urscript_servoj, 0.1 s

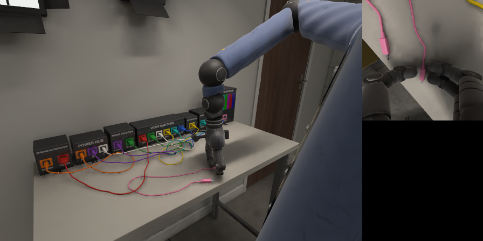R joints 114 41 -128 134 -67 1 -151, 526 -238 5, -6 -8 -99, 85 -53 0, 22, tips 0 -23 159, 15 21 160, -15 21 160. Torso joints 660. Base. Camera 82 250 423, 77 -55 -33, -58 -81 0
servoj([1.9850, 0.7085, -2.2311, 2.3377, -1.1734, 0.0220, -2.6357])
rq_move(219)
set_thumb([0.000, -0.023, 0.159])
set_index([0.015, 0.021, 0.160])
set_middle([-0.015, 0.021, 0.160])
set_torso([0.660])
set_base([0.000, 0.000, 0.0000])

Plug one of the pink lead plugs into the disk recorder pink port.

servoj([1.9565, 0.7185, -2.2097, 2.3342, -1.1891, 0.0053, -2.6394])
rq_move(218)
set_thumb([0.000, -0.023, 0.158])
set_middle([-0.015, 0.022, 0.159])
set_base([0.000, 0.000, 0.0005])
